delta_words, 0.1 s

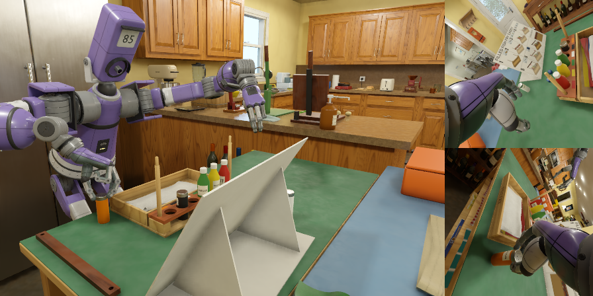R -335 342 761, 18 91 -36, 90 0 44, 25, tips 15 24 124, 24 64 125, 6 64 126, -10 40 59. L 115 190 1002, 21 98 3, -12 0 99, 54, tips 15 -12 124, 24 -81 126, 7 -82 125, -10 -41 66. Base. Camera 424, 0 26 97, 100 -1 0

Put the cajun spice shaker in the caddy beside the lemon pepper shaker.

R up 8 close 15t501517496i499493498m500491496r500501498 L right 0 close 1t500500500i500500500m500500500r500500500
